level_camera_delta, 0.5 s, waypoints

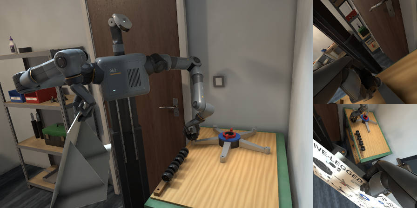R -331 261 827, -49 87 -8, 85 50 15, 0, tips 17 40 123, 24 53 125, 6 53 124, -14 43 56. L 173 637 1367, -3 100 0, 93 3 -38, 45, tips 16 -15 123, 26 -76 125, 6 -77 124, -14 -42 57. Base. Camera 1545, -3 28 96, 99 10 0

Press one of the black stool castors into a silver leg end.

R501499501500500501500t509539477i498474485m500485491r500499500 L500504499500500500486t505452483i498526493m500524492r500500500 B500500501
